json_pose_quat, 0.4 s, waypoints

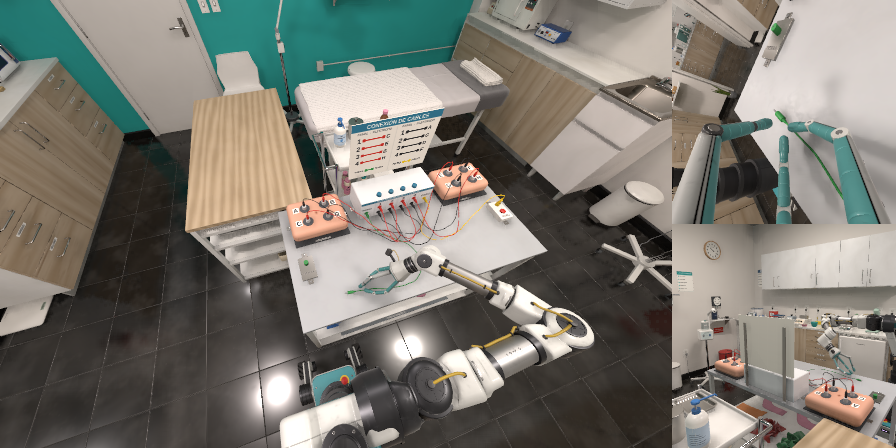R 393 -221 44, 4 76 -64, -3 -64 -77, 22, tips 0 -27 200, 11 7 200, -11 6 200. Base. Camera 142 -30 975, 53 -14 -84, -27 -96 -1
{"arm": {"position": [0.393, -0.221, 0.044], "rotation": [0.422, -0.906, 0.021, -0.010], "gripper": 0.022, "thumb": [0.000, -0.027, 0.200], "index": [0.011, 0.007, 0.200], "middle": [-0.011, 0.006, 0.200]}, "base": [0.000, 0.000, 0.000]}

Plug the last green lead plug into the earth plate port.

{"arm": {"position": [0.395, -0.181, 0.025], "rotation": [0.423, -0.905, 0.034, -0.014], "middle": [-0.012, 0.006, 0.200]}}
